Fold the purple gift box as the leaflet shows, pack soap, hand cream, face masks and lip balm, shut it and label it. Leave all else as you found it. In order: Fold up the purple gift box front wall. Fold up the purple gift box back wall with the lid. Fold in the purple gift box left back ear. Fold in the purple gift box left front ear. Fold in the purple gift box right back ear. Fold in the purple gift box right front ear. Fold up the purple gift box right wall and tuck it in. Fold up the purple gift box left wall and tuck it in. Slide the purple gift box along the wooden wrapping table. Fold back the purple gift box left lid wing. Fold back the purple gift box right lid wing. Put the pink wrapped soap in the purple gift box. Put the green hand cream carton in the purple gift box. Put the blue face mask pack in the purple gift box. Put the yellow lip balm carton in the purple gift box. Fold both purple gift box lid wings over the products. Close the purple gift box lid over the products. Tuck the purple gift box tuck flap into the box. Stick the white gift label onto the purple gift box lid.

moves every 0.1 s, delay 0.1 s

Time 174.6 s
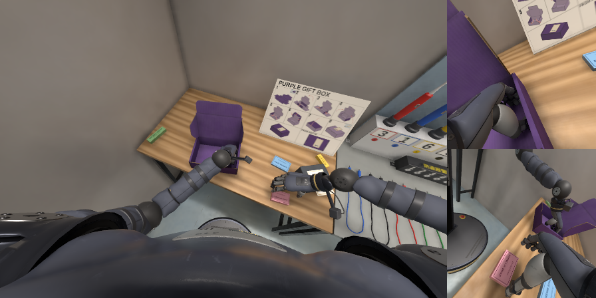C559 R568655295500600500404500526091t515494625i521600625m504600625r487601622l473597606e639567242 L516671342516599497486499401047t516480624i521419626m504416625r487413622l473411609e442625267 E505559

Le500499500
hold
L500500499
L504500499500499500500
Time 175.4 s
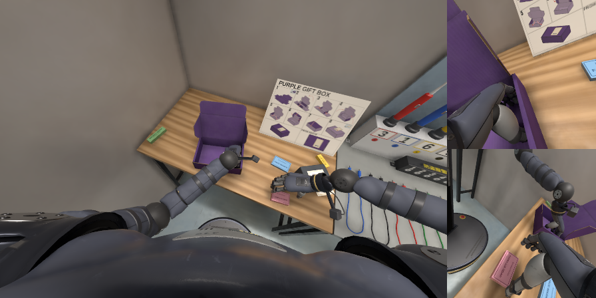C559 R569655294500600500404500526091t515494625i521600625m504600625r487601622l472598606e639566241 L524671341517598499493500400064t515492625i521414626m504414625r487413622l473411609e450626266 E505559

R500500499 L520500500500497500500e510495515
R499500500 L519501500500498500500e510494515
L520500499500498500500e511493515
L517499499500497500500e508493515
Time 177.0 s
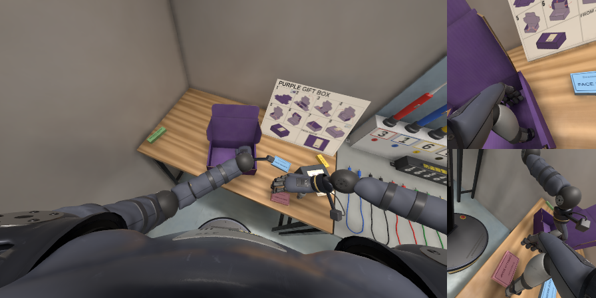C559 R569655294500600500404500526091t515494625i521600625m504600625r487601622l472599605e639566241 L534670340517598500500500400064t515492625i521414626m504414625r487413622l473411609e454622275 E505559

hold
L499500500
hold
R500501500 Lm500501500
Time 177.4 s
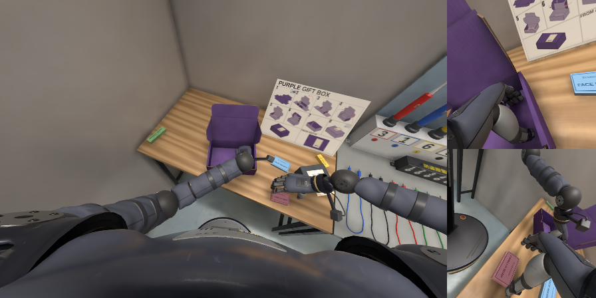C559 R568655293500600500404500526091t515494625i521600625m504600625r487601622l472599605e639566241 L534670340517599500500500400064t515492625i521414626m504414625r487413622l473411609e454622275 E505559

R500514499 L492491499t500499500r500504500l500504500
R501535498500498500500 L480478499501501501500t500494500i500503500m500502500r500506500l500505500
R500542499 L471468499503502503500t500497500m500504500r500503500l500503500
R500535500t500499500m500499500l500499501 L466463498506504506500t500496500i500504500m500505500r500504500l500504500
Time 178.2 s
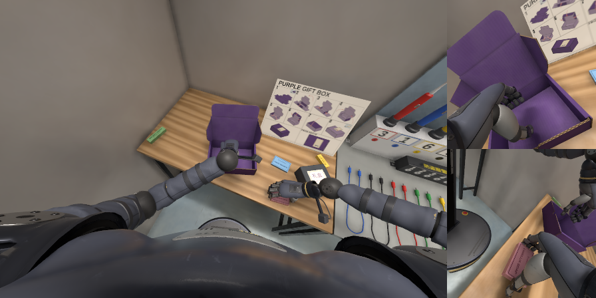C559 R569673293500600500403500525086t515495625i521596626m504596625r487598622l472595607e635576244 L513650337508599510494511401050t515486625i521420626m504421625r488422622l473420609e435622274 E505559

Rm500495500r500496500l500496502 L451492479503498504500t500494499i500503499m500502499e456493480
Rt500500499m500495500r500496500l500495501 L450494483502495503500t500499500i500502500m500501500e457490481
Rt500502499m500495500r500496500l500495501 L448495488500492501500t500495499i500504500m500502500e460489481
Rt500503500m501500500r500496500l500494500 L447496493499489500500t500501500i500500501m500500501e464487482
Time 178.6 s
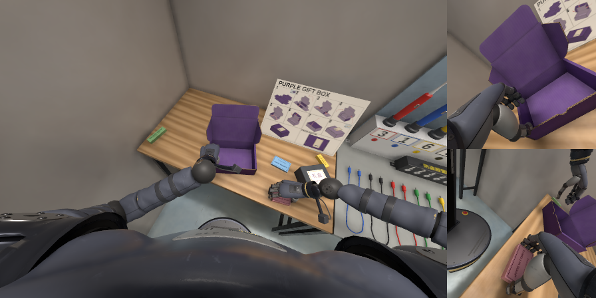C559 R569673293500600500403500525082t515497625i521598626m504591625r487593622l472590609e635577244 L491646329502599517497517401043t515482624i521424625m504423625r488423622l473421609e416620265 E505559

Ri500498500m500499500l500503500 L447497497498487500500i500499500e466485483
Rt500507502i500496501m500498500 L446498499497486499500e468482485
Rt500511502i500494501m500496500 L448499505497486499500e472482489
L453501514498486499500e479485495
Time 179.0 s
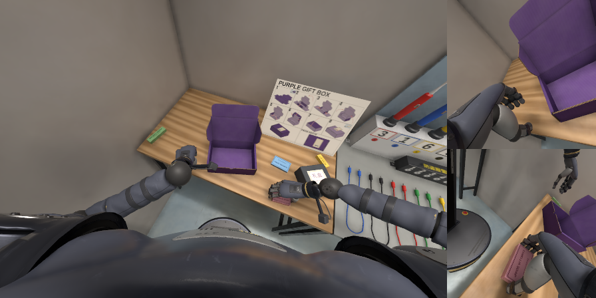C559 R569673293500600500403500525080t515498625i521596626m504591625r487590622l472590609e635576244 L467644327500599514515514402043t515482624i521424626m504423626r488423622l473421609e400612258 E505559

Rm500495500 L458503525498486500500e488490503
Rt499508500 L462506534497486500500e497495511
L465507540498486499500e502498516
L466507542498486499500
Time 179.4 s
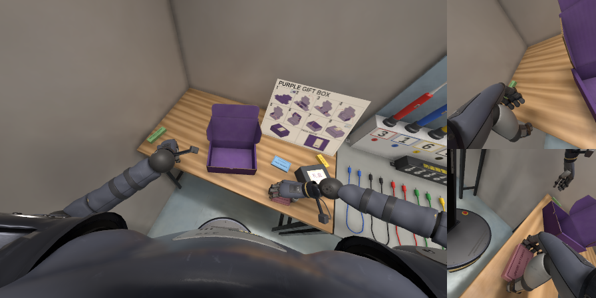C559 R569673293500600500403500525077t515500625i521593626m504591625r487591622l473589609e636576244 L448646337499600510536510407044t515482624i521424625m504423626r488423622l473421609e394608258 E505559

Ri500498500m500494500l500501500 L466507543498486499500
L466507543498486499500
L466508542498486500500
Rt499509501i500498500m501494499r501498500 L465507542498486500500
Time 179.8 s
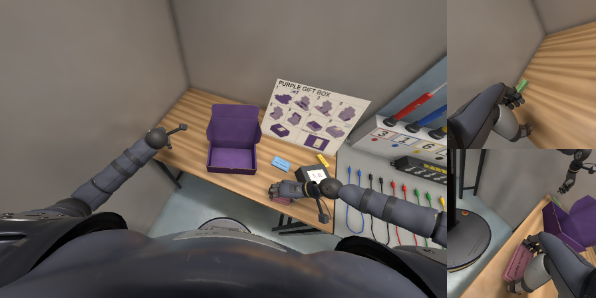C559 R569673293500600500403500525076t515500625i521592626m504591626r487590622l473590609e636576244 L432649355499600506555505417044t515482624i521424625m504423626r488423622l473421609e397608267 E505559

L466507542498486499500
L466507542499486499500e515493532
L466508542499487500500
L465508542498487500500
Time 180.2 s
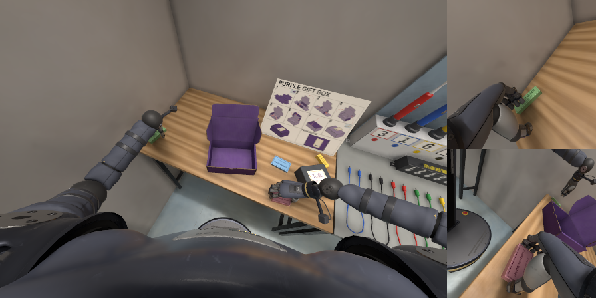C559 R569673293500600500403500525076t515500625i521592626m504590625r488590622l473590609e635576244 L417653374500600502572502431044t515482624i521424625m504423626r488423622l473421609e404607280 E505559

R500490500 L475505531499490500500
R500476500 L490501513500495500500
R500468500
R500465499 L500499499
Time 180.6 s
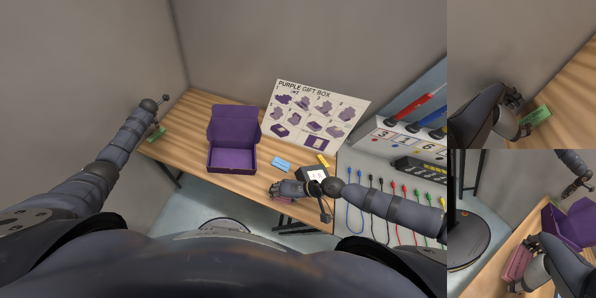C559 R569668293500600500403500525076t515500625i521592626m504590625r488590622l473590609e636573242 L406655386501600499581499442044t515482624i521424625m504423626r488423622l473421609e410603292 E505559

R500474499
R499489500
hold
hold
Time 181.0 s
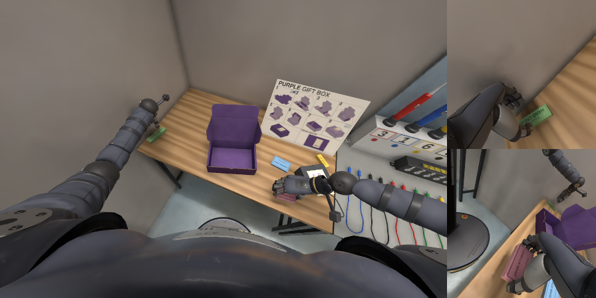C559 R569658293500600500403500525076t515500625i521592626m504590625r488590622l473590609e639567241 L407655387500600500581500442044t515482624i521424625m504423626r488423622l473421609e411603292 E505559

hold
hold
R500500500
R498499502500502500500 L500503500
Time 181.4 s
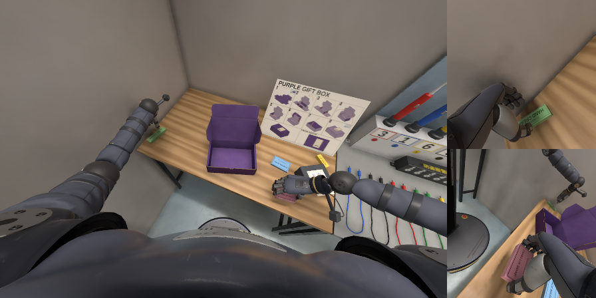C559 R569658293500600500403500525076t515500625i521592626m504590625r488590622l473590609e639567241 L407655387500600500581500442044t515482624i521424625m504423626r488423622l473421609e410603292 E505559

R487496507501511500500 L499517500
R476493512503520501500e497512498 L498530500500499500500
R470491514503524502500e494522493 L498534500
R468490515503526503500e488534488 L499528500
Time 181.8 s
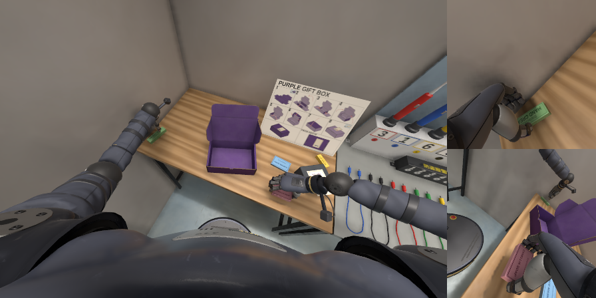C559 R563656296499600502408499540076t515500625i521592626m504590625r488590622l473590609e638570241 L406662386500600500582500442044t515482624i521424625m504423626r488423622l473421609e412604292 E505559

R468490516503527503500e481545483 L500522500i500501500m500502499r500502500
R467489517504530502500e470557481 L500514500t500495500i500505500m500506499r500506500l500504500
R463488520504533502500
R460487522505536502500 L499501499i500505500m500505500r500506499l500504500
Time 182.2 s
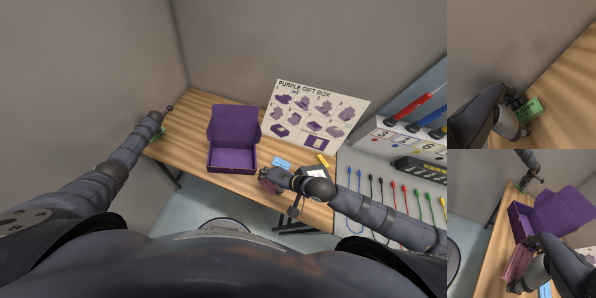C559 R549652303497600507432493573076t515500625i521592626m504590625r488590622l473590609e629589235 L406672387500600500582500442041t515481624i521425625m504426625r488425622l473422609e416605294 E505559

R458487522505536502500 Lt500496500i500505500m500504500r500506499l500504500
R459488522504535502500 Li500505500m500504500r500506500l500504500
R462490521503532502500 Lt499496500i500505500m500504500l500504500
R466496526502525502500 Lt499501500i500501500m500504500r500499500l499504500
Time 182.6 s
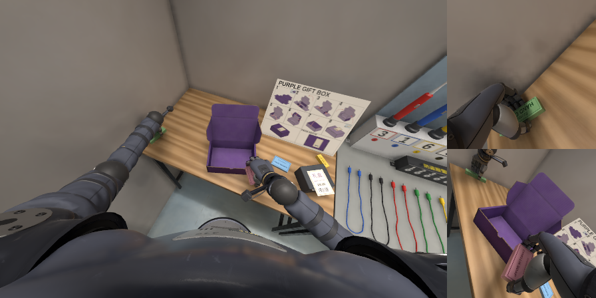C559 R532646313499599514480486597076t515500625i521592626m504590625r488590622l473590609e597619231 L406672387500600500582500442030t516477624i521432626m504432625r487432621l473427609e416605294 E505559

R470506535500515501500e449515531 Lt500498500i500501500m500499500r500501500l499507500
R469510538497506500500e468505548 Lt500493499i500503499m500500499l500506500
R463508536494502500500e467500550 Lt501488497i500506498m500501499
R457506534493500501500e459497545 Lt501487497m500503499r500502499
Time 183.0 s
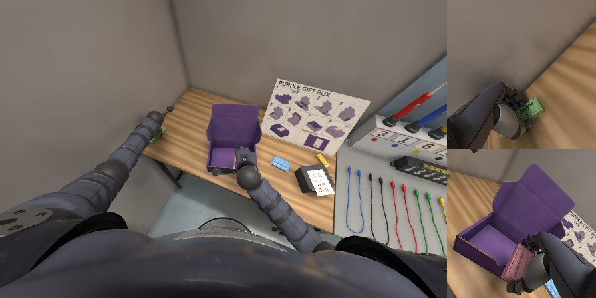C559 R518648327501599514506486599076t515500625i521592626m504590625r488590622l473590609e573627243 L406672387500600500582500442029t515477625i521433626m504432625r487433622l472434609e416605294 E505559

R454505532492499501500e458492543 Li500507498m500504499r500503499l500501500
R461511527493499500500e472489540
R473520519496500500500e486490531
R487531511498500501500e500493519 L501489500m500502500
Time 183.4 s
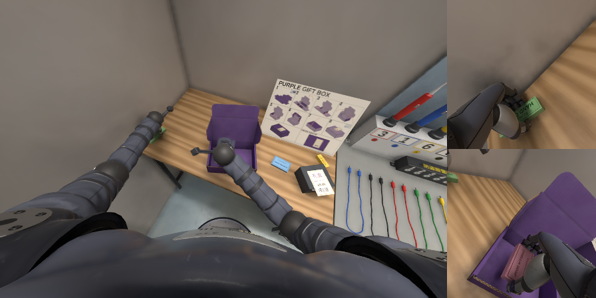C559 R499652340501600502506498600076t515500625i521592626m504590625r488590622l473590609e557624262 L406673386500600500582500442027t516475624i521433625m504433625r487434622l473436609e417605294 E505559

R496539504e505498506 L501473500
R501537500e503501498 L501461500
R501530497m500494500r499498500l500499500e501502495 L500459499
R500519498500500500500t499504500i500499500m500497500r500499500 L500471500
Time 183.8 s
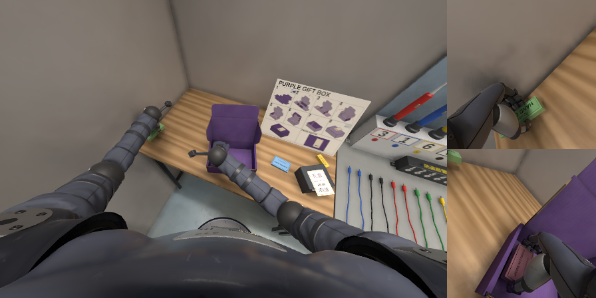C559 R495667343500600500506500600076t515500625i521592626m504590625r488590622l473590609e556622266 L406663386500600500582500443027t516475624i521433625m504433625r487434622l473436609e412604292 E505559

Rt500499500i500501500m500501500r501500500l500501500 L500488500
Rt500498500i500502500m500502500r501502500
R501500500t500498500i500503500m500503500r500504500l500503499
Rt500498500i500503500m500503500r500504500l500503499 L500499500
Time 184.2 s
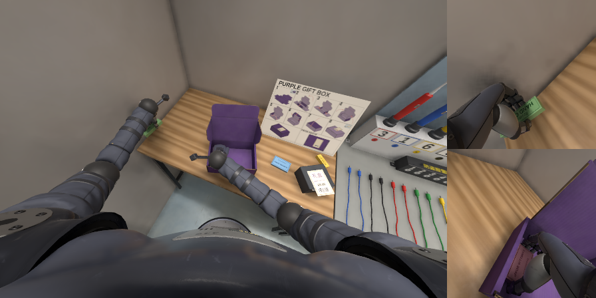C559 R495672343500600500506500600079t515498625i521593626m504592625r488591622l472590609e556622266 L406655386500600500582500442027t516475624i521433625m504433625r487434622l473436609e411603292 E505559

Ri500503500m500506500r500506500l500506498
Ri500503500m500506500r500506500l500507497
Rt500499500 Lt499489498m500503499
Ri500502499
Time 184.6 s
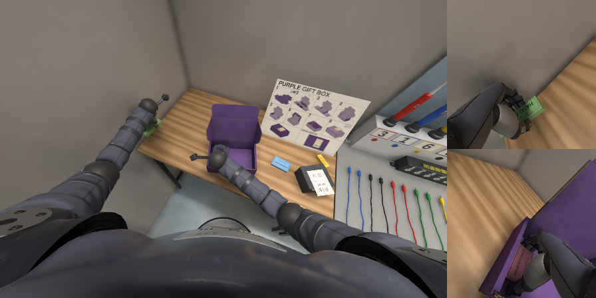C559 R495672343500600500506500600087t515496625i521597626m504598625r488598622l473596607e556623266 L406655387500600500582500442027t516475624i521433625m504433625r487434622l473436609e411603292 E505559

hold
hold
R500497500l500501500 L503499497
R500483500 L519497485501505501500
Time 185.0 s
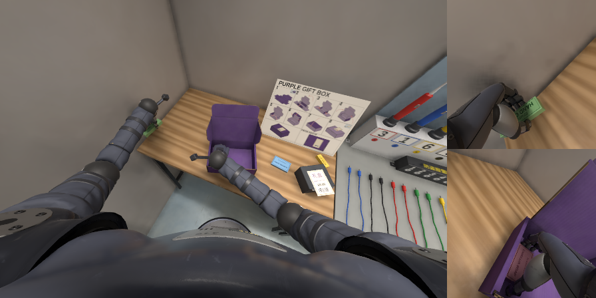C559 R495672343500600500506500600089t515495625i521599625m504599625r488600622l472599605e556623266 L406655387500600500582500442027t516476625i521433625m504433625r487434622l473436609e411603292 E505559

R500468500 L535494472502511501500
R502458498 L542493464502514501500e485511471
R505455495501500500500 L542492464502514501500e487508474
R517467487504500500500 L543493465502514501500e491507476
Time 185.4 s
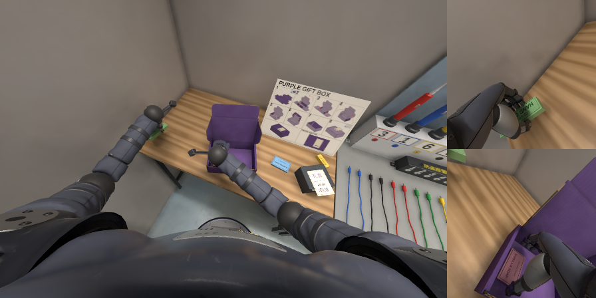C559 R495660343500600500506500600089t515495625i521599625m504599625r488600622l473598606e556622267 L419653377499600503573503432027t516476625i521433625m504433625r487434622l473436609e406607283 E505559

R531481478507500499500 L543493465502514501500e494506479
R539490470508499499500 L544493464501514501500e496506482
R541493468508499500500 L544492464501514501500e498506484
R542494469508500500500 L542492465502513501500e500505486
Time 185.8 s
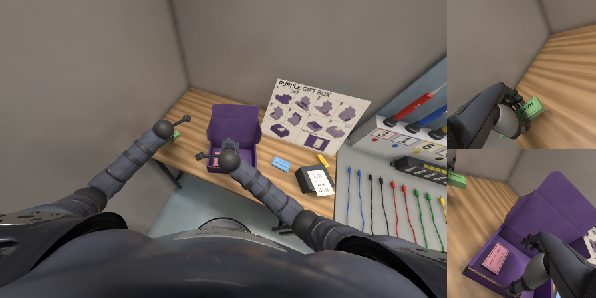C559 R507649334501600509506491599089t515495625i521599625m504599625r488600622l473598606e569624259 L438650361498600506557506418027t516476625i521433625m504433625r487434622l473436609e404610273 E505559

R542494471507502499500i500499500r500499500l499500500 L542493466502513501500e501505488
R544493478503505500500t500504501i499496501m500498500 L542494466502514501500
R548493487499508501500t500502500i500497500m500497500r500498500l500499500e535490481 L542494466502514501500
R548497498496510501500t500502500i500498500m500499500r500498500e529489491 L543494467501514501500
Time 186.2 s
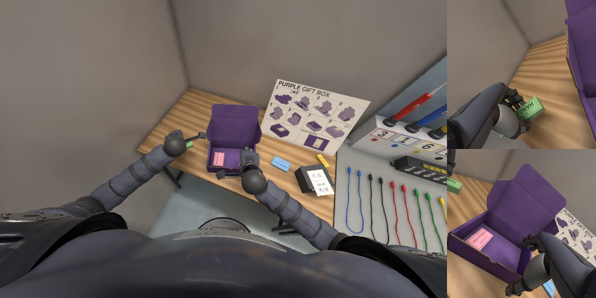C559 R526646323501598519509481598088t515496625i521598625m504599625r488599622l472596606e588623244 L456646346498599511539511408027t516476625i521433625m504433625r487434622l473436609e404613268 E505559

R547502508495511501500t500506500i500497500m500499500r500496500l499500500e522489497 L544494469501514501500
R546506516495511501500t500499500i500499500l499502499e518490500 L546496473502514500500
R546509520496511501500t500502500i500497500m500498500r499497500l499501500e516491503 L548498476502513500500
R546509522496512501500t500500499m500497500e514491505 L550499479502513501500
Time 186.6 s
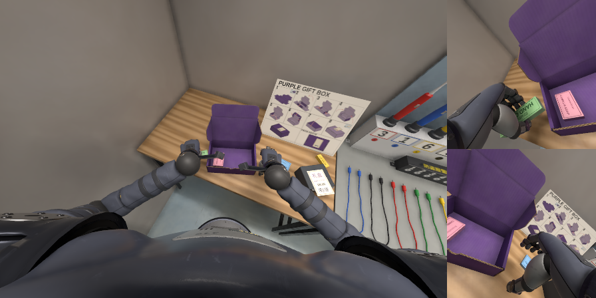C559 R547646325501599512525488596080t515500625i521594626m504597625r488595622l473593608e599618241 L476644332499599514518514403027t516476625i521433625m504433625r487434622l473436609e410617266 E505559

R547509522496512501500t500501500i500499500m500499500r500497500l499500500e512492507 L550500483502513501500
R547509521496511501500t500506500i500496500m500498500l500499500 L544504494501512501500
R547510521495511501500t500504500i500497500m500495500r500497500l500498501 L537509506500509500500
R547509522496511501500t500502499r500498500 L535511517497505500500
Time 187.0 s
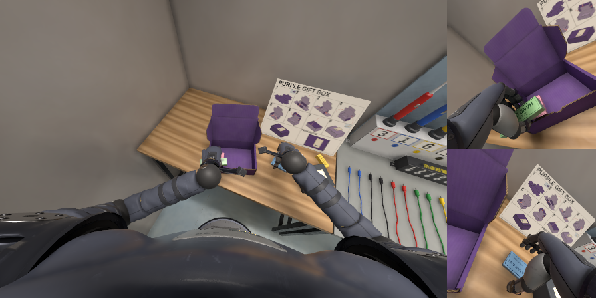C559 R568650334501600506542494591077t515501625i521592625m504595625r488592622l472593608e605614244 L497644326500599517499517401027t516476625i521433625m504433625r487434622l473436609e422621268 E505559

R543509520496511501500t500499500i500498500m500499500 L537511525494502500500
R526505512t500506500i500496500m500499500 L543509528491500500500e547496527
R509502504t500501500i500501500m500499500 L546509525490500500500e549493526
Ri500502500 L536516518493500500500e538494516
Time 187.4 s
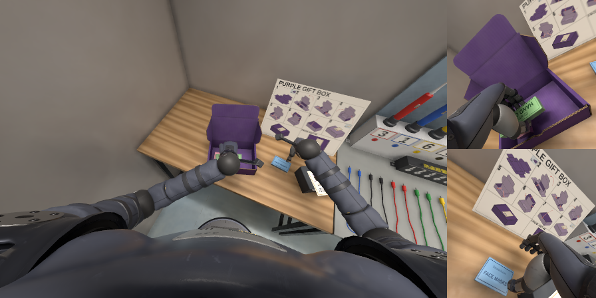C559 R585654342499600500554501584070t515505625i521588625m504591625r488590622l472592608e607612248 L515649335500600508495508400027t516476625i521433625m504433625r487434622l473436609e439621277 E505559

Ri500502500 L523525511496500500500e524497506
L510535505e510501498
R498499499 L501540501e502503493
R499499500500501500500 L498535499e499504492
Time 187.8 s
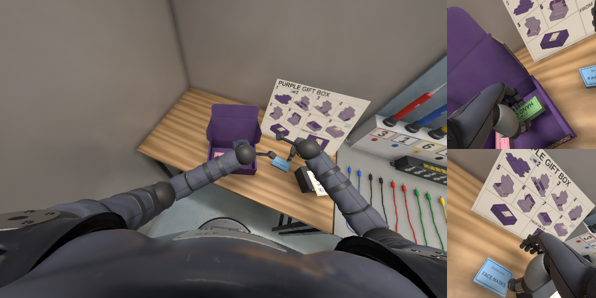C559 R585654342500600500554500584070t515505624i521589625m504590625r488590622l472592608e607612248 L526660341500600500494500400027t516476625i521433625m504433625r487434622l473436609e452620282 E505559

R500500500 L499526499t499491498i499504499m500502499e500502495
R500500500500500500500 L500514499t500497500i500501500m500501500r500501500
Lt500501500i500499500m500499500r500499500l500499500
Lt500502500i501498500m500498500r500498500l500497500
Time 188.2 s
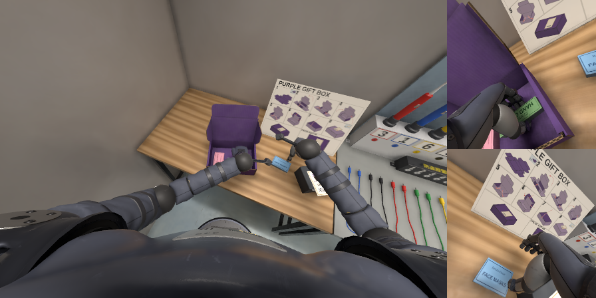C559 R585654342500600500554500584070t515505624i521589625m504590625r488590622l472592608e607612248 L526672341500600500494500400028t515476625i521433625m504433625r487434622l473436609e452621279 E505559

Lt500503500i500497500m500496500r500496500l500496500
Lt500503500i500497500
Lt500502500i500498500r500495500l500496500
Lt500500499m500499500r500497500l500493500
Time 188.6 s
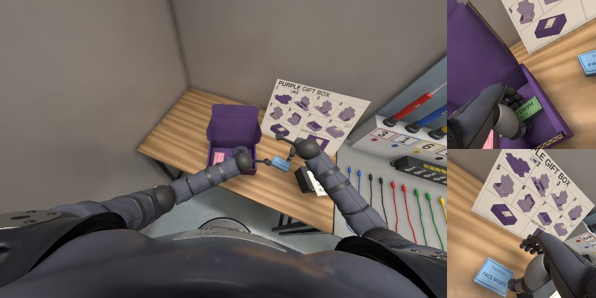C559 R585654342500600500554500584070t515505624i521589625m504590625r488590622l472592608e607612248 L526672340500600500494500400034t515479625i521430625m504429625r487430622l473432609e452621279 E505559

Lt500499500m500499500
Li500499500
hold
hold
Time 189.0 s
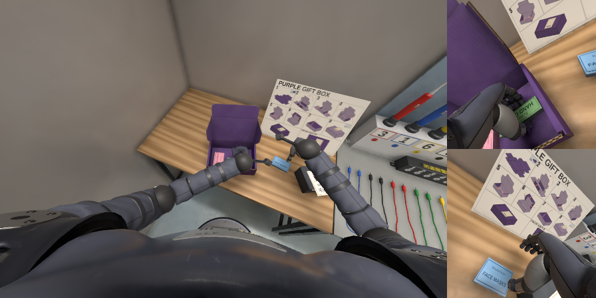C559 R585654342500600500554500584070t515505624i521589625m504590625r488590622l472592608e607612248 L526672340500600500494500400036t516479625i521428625m504428625r487427622l473426609e452621279 E505559

L496488500t499504500i500496500m500496500r500496500l500496500
L490475500
L482465500
R498502499 L473460499
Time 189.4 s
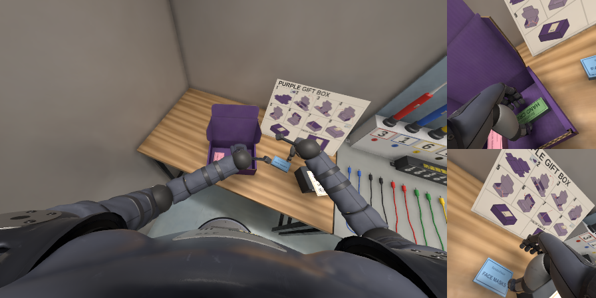C559 R585654342500600500554500584070t515505624i521589625m504590625r488590622l472592608e607612248 L523665340500600501494501400042t515482625i521425625m504425625r487424622l473422609e449621280 E505559

R488514494500499500500 L468463494502500500500m500499500
R479527490 L464471488505500500500e463500493
R481532491 L460480479509500500500e454501483
R487530494 L456487474511500499500e448499474
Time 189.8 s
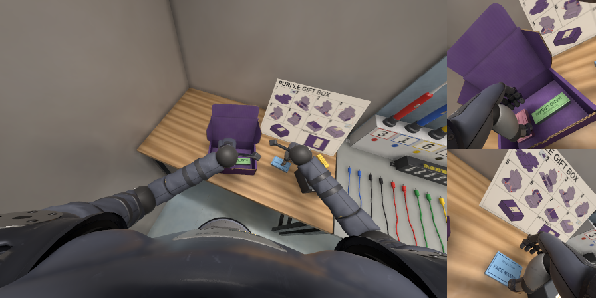C559 R579662339500600500554500584070t515505624i521589625m504590625r488590622l472592608e604614246 L508649337501600507494507400044t515483625i521424625m504424625r487424622l473422609e436621278 E505559

R494526497500499500500 L454492474508500496500e444494470
R498520499t500504500i500496500m500496500r500496500l501496501 L452494478504500493500e441486469
R500510500t500505500i500495500m500495500l501495501 L449495483499499490500e438477472
R500503500i500495500m500495500r500496500l500495500 L448496488494498488500t500502500i500498500m500498500r500498500l500497500e438467476
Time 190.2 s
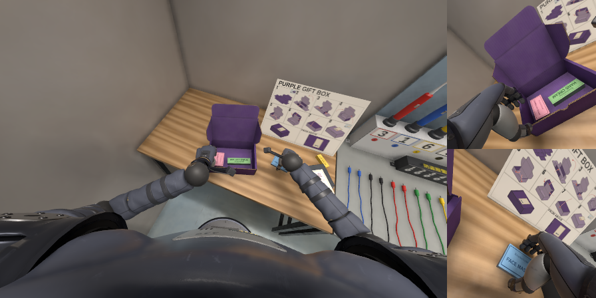C559 R577672338500600500553500585066t515507624i521587625m504588625r488588622l473589609e600617245 L488646327508598517496517402044t515483625i521424625m504423625r487424622l473422609e412618266 E505559

Rt500504500i500495500m500495500r500495500l500496500 L453497496492498486500e444461482
Rt500504500i500495500m500495500r500495500l500496500 L461497505492498486500e454460491
Rt500504500i500495500m500495500r500495500l500495500 L474499521492498486500e471469504
Rt500499500i500500499m500495500r500495500 L485500537492498486500t500502500i500498500m500498500r500498500l500499500
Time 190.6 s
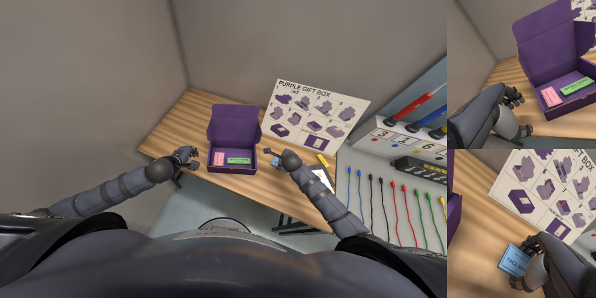C559 R577672338500600500553500585056t515511624i521582625m504582625r488582622l473583609e601617245 L470644326528596506501506400047t515484625i521422625m504422625r487422622l473419609e388601258 E505559

Rt500503500i500499500m499500500r500495500l500497500 L492501548492498486500
Rt500509500i500497500l500498500 L496501553492498486500t500503500i500497500m500497500r500497500l500497500
Rt500514499i500494500m500500499r500499500 L497501554492498486500
Rm501498500r500498499 L498502553492498486500
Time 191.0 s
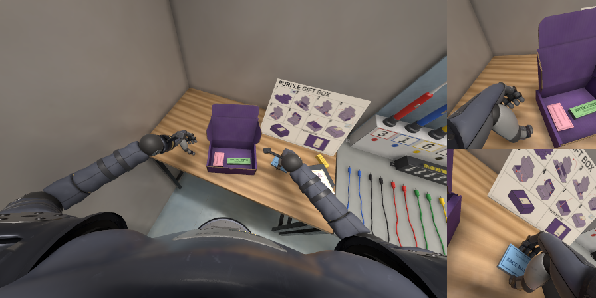C559 R577672338500600500553500585055t516511625i521581625m503581625r487579622l473579609e600617244 L467644347549587496504493400052t514487625i521420625m504419625r487419622l473417609e385596267 E505559

Rt500512499i500493500m501496500l500498500 L498502553492498486500
L498501549493498487500
Rm500496499r500498500 L499501530496498492500
R500498500 L501501509498499497500
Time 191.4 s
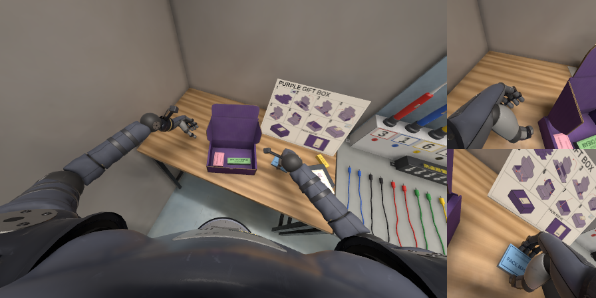C559 R577672338500600500553500585053t516512625i521580626m504580626r487579621l473577609e600617244 L467644369565575488504481402054t514488625i521419625m504418625r487419622l473416609e393596281 E505559

R500485499
R500472499e509494503
R500466500e510493505
R500468501e507495505
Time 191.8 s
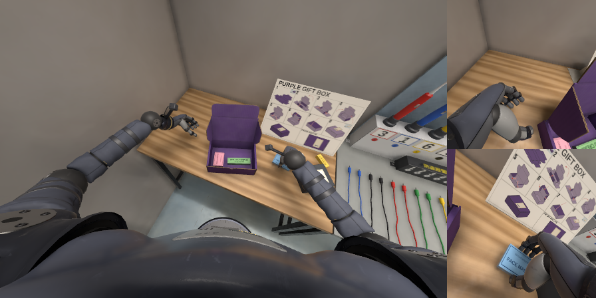C559 R577664338500600500553500585053t516512625i521580626m504580625r487579622l473577609e602616245 L467644370566574488504480402054t514488625i521419625m504418625r487419622l473416609e394597283 E505559

R501481500e504497503
R500494500
R500499500
hold
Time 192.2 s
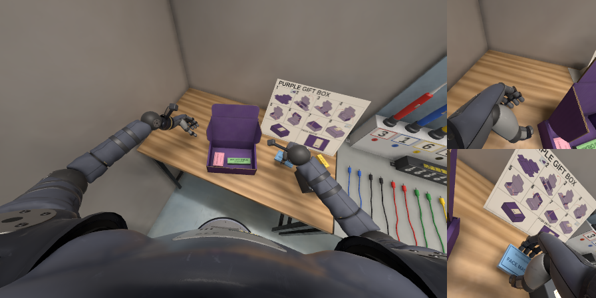C559 R577657338500600500553500585053t516512625i521580626m504580625r487579622l473577609e604614246 L467644370566574488504480402054t514488625i521419625m504418625r487419622l473416609e394597283 E505559

hold
R481490491502495499500
R461479482504490499500
R454475478504488499500
R454477478504487498500
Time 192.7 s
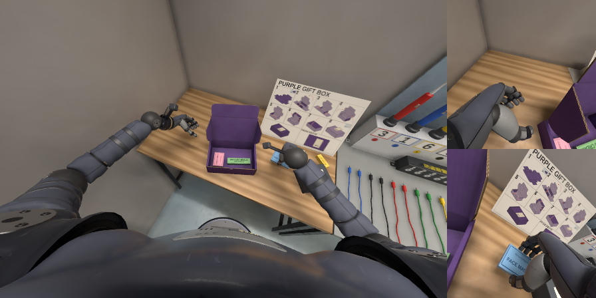C559 R569653334500600503546497589053t516512625i521580626m504580625r487579622l473577609e603615244 L467644370566574488504480402054t514488625i521419625m504418625r487419622l473416609e394597282 E505559

R453481480504487498500e491505500
R452486483504487499500e487507503 L500500500
R450492485504487499500e482509504
R448496487504488499500e478511504
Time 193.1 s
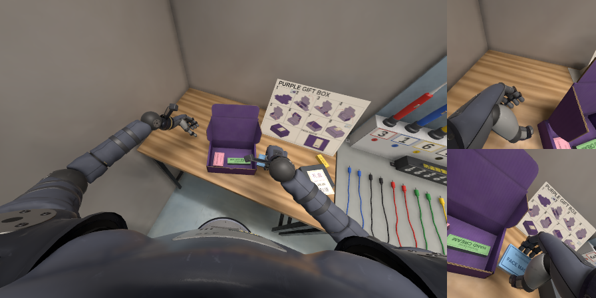C559 R548644326502599510528490596053t516512625i521580626m504580625r487579622l473577609e599618244 L467644370566574488504480402054t514488625i521419625m504418625r487419622l473416609e394597283 E505559

R449499489504488499500e476510505
R453502494503489499500e477509507
R463508510501493500500e476507515
R471514527498496501500e474504524
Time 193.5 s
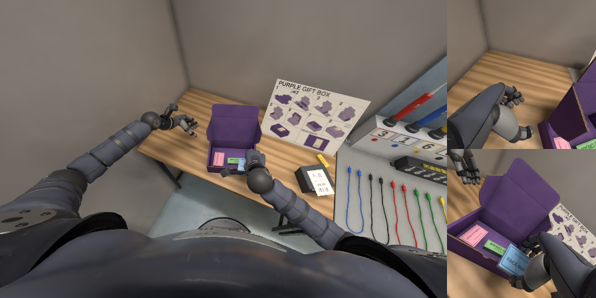C559 R526644322502599516510484598053t516512625i521580626m504580625r487579622l473577609e588622247 L467644370566574488504480402054t514488625i521419625m504418625r487419622l473416609e394597283 E505559

R468513534494498501500e466503532
R462509534492500501500e458500537
R460509532491500501500t499512499i500493499r501498500
R463513528492500501500
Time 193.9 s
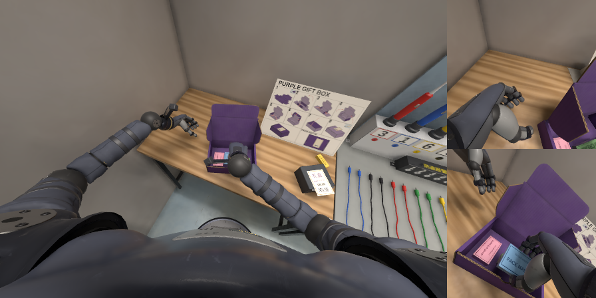C559 R511649334501600508507491599053t516512625i521580626m504580625r487579622l473577609e573623260 L467644369566574488504480402054t514488625i521419625m504418625r487419622l473416609e394597282 E505559

R477524517495500501500
R492533506
R500532501500500500500
R501525499t500509499i500495500m500498500r500499500
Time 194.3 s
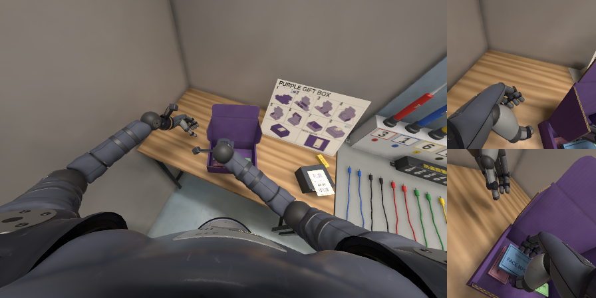C559 R500659342500600500506500600053t515512625i521580625m504580625r488579622l473577609e562622267 L467645369566574488504480402054t514488625i521419625m504418625r487419622l473416609e394597282 E505559

R500514499t500503500i500498500m500499500
Rt500499500i500501500m500501500r500501500l500501500
Rt500498500i500502500m500502500r500502500l500503500
Rt500497500i500504500m500504500r500504500l500504500
